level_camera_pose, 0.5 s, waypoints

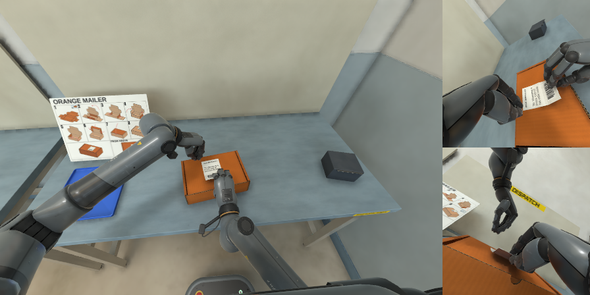R -19 540 342, -20 57 80, 1 -81 58, 0, tips 17 40 123, 24 52 125, 6 54 125, -13 51 120. L -98 501 413, 1 100 1, -80 1 -60, 0, tips 17 -41 123, 24 -52 124, 6 -50 124, -13 -52 121. Base. Camera 1495, 0 73 68, 100 0 0
R495635335480557580501419558000t500500500i500500500m500500500r500500500 L475625353501600501420501440000t500500500i500500500m500500500r500500500 B500500500

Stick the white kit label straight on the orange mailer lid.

Rt502508497i500494498m500497498 L489634351500600501425501433000t501498499i500502500m500501500
